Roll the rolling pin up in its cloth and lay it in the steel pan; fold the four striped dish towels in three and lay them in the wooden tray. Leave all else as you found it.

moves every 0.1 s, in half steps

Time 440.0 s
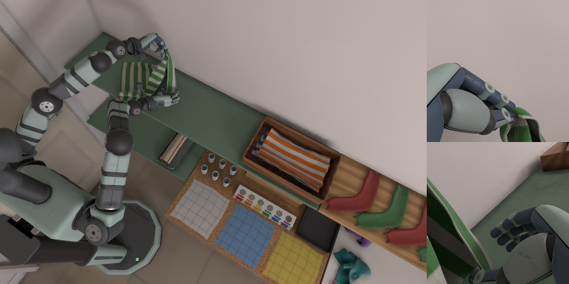C565 R466735421524538590597500474043t512511604i518567605m504567605r489568602e436687331 L464686436563576514470541414000t511466605i518460605m505457607r489462602e372681364

R510498490
R508498489
R508498489
R508498489
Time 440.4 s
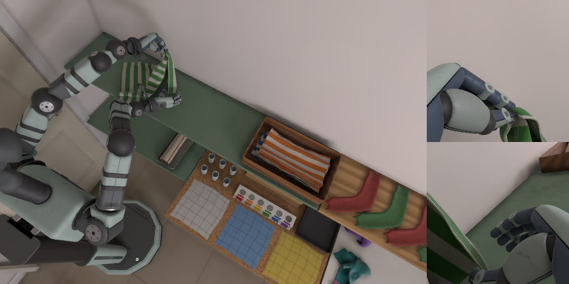C565 R469735419524538590597500474043t512511604i518567605m504567605r489568602e438685330 L464686436563576514470541414000t511466605i518460605m505457607r489462602e372681364

R508498489
R508498489
R507500488
hold
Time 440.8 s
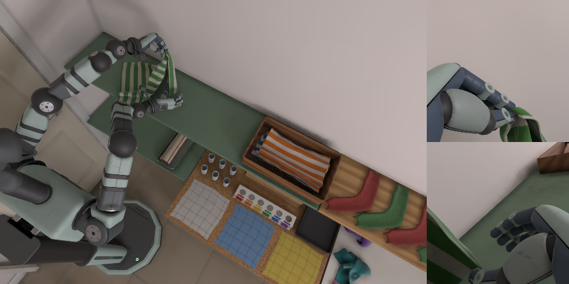C565 R470735417524538590597500474043t512511604i518567605m504567605r489568602e440684329 L464686436563576514470541414000t511466605i518460605m505457607r489462602e372681364

R500498496
hold
R499498497
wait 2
R500502500
R502504501
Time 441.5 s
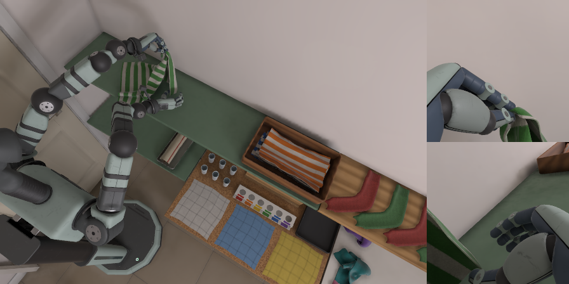C565 R471735418524538589597500474043t512511604i518567605m504567605r489568602e440684329 L464686436563576514470541414000t511466605i518460605m505457607r489462602e372681364

R503506504
R503506504
R502508501
R502506501
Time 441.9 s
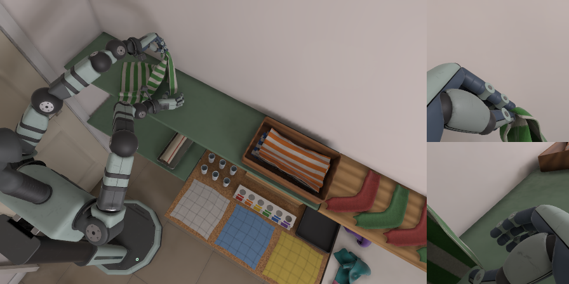C565 R471737419524538590597500474043t512511604i518567605m504567605r489568602e440686330 L464686436563576514470541414000t511466605i518460605m505457607r489462602e372681364

hold
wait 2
Rt500504500i500496500m500497500r500496500
Rt500505500i500495500m500495500r500495500
Rt500505500i500495500r500495500
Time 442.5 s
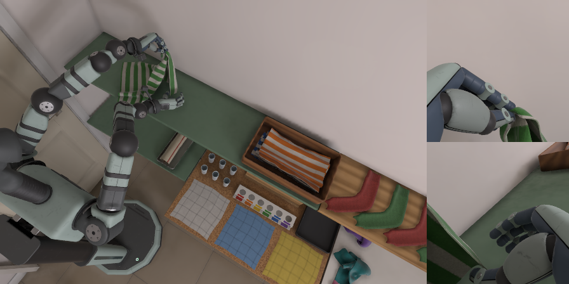C565 R472737419524538590597500474038t512514604i518564605m504565605r489565602e440686330 L464686436563576514470541414000t511466605i518460605m505457607r489462602e372681364

Rt500504500i500495500m500495500r500495500
Rt500504500i500495500m500495500r500494500
Rt500504500i500495500m500495500r500494500
Rt500504500i500495500m500495500r500494500
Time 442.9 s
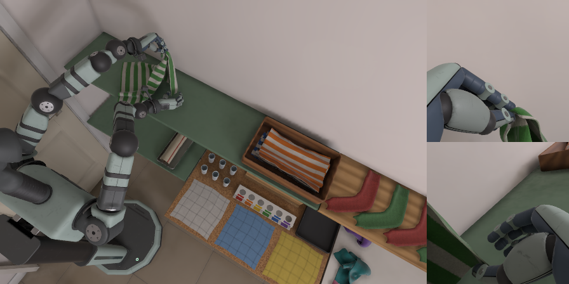C565 R472737419524538590597500474029t513518604i518559605m504560605r489559602e440686330 L464686436563576514470541414000t511466605i518460605m505457607r489462602e372681364

Rt500504500i500495500m500495500r500494500
Rt500504500i500495500m500495500r500494500
Rt500504500i500494500m500495500r500494500
Rt500505500i500494500m500495500r500494500
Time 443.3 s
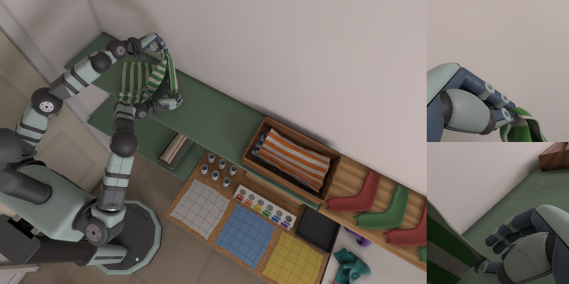C565 R472737419524538590597500474018t513522605i518553606m504554605r489552602e440686330 L464686436563576514470541414000t511466605i518460605m505457607r489462602e372681364

Rt500505500i500494500m500495500r500494500
Rt500505500i500494500m500495500r500494500
Rt500505500i500494500m500495500r500494500
Rt500505500i500494499m500495500r500494499
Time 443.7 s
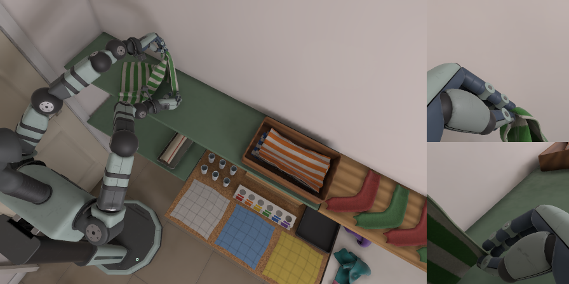C565 R472737419524538590597500474005t513529605i518545606m504547605r489544603e440686330 L464686436563576514470541414000t511466605i518460605m505457607r489462602e372681364

Rt500505500i500493498m500495500r501494499
Rt500505500m500495500
Rt500506500m500495500
Rt500508500m500495500
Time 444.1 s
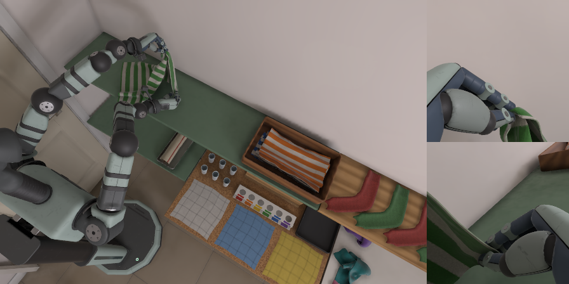C565 R472737419524538590597500474000t513531605i519542605m504542606r490538602e440686330 L464686436563576514470541414000t511466605i518460605m505457607r489462602e372681364

Rt500507499i499499500m500499499
Rt502517494i498491497m500495497
Rt503530487i497483492m501490494
Rt505536481i497478489m501487493
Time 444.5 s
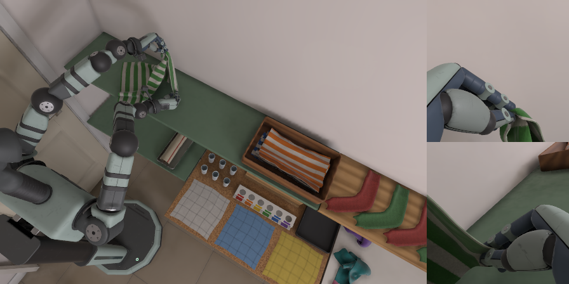C565 R472737419524538590597500474000t512534606i518543606m503541606r490538602e440686330 L464686436563576514470541414000t511466605i518460605m505457607r489462602e372681364

hold
Rm503489494
hold
hold
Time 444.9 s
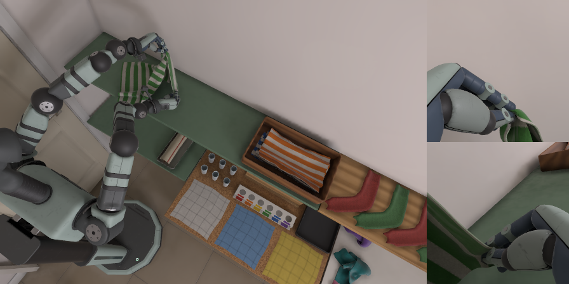C565 R472737419524538590597500474000t511535605i518541605m503540606r490538602e440686330 L464686436563576514470541414000t511466605i518460605m505457607r489462602e372681364

hold
hold
hold
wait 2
R503488490492490498500 L490498493500502504500
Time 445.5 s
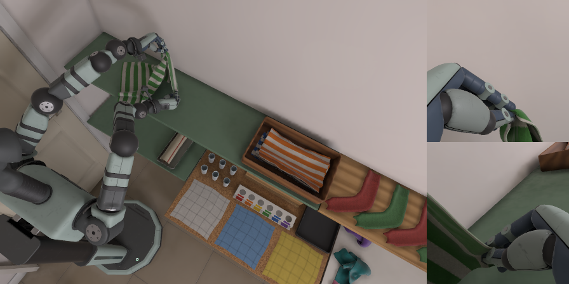C565 R472737419524538590597500474000t511535605i518541605m503540606r490538602e440686330 L464686436563576514470541414000t511466605i518460605m505457607r489462602e372681364

R508478481484478496500 L483496489500504509500
R511472474482472495500 L482496488501506510500
R512472473482472495500 L483496486501506510500
R513472475482474495500 L483496489501506510500
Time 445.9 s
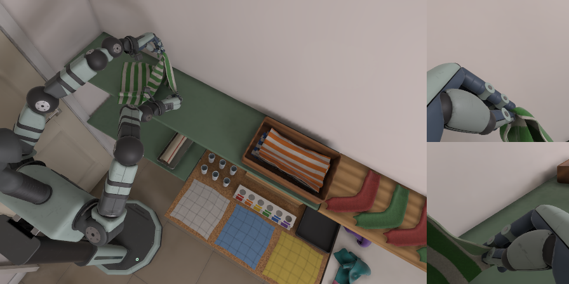C565 R474732414508549587600494494000t511536605i518542605m503541606r490538602e448677320 L461686434558581512464539415000t511466605i518460605m505457607r489462602e370678364

R511472479482472495500 L482496491501506510500
R510474481482472495500 L481498492501506512500
R511474479480472494500 L481498490499504511500
R511472476480472494500 L481496490500504509500
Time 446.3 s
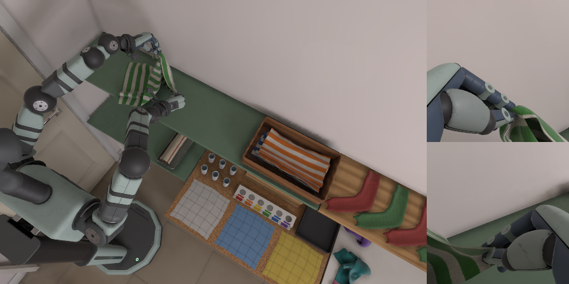C565 R476727410493561579598491515000t511536605i518542605m503541606r490538602e456671308 L458685433551585510458536417000t511466605i518460605m505457607r489462602e369677363

R511472476482472495500 L481496490501506510500
R507470479483472493500 L480494487501506510500
R506466480483474489500 L478494486501506510500
R504464480485474485500 L476496485501506510500
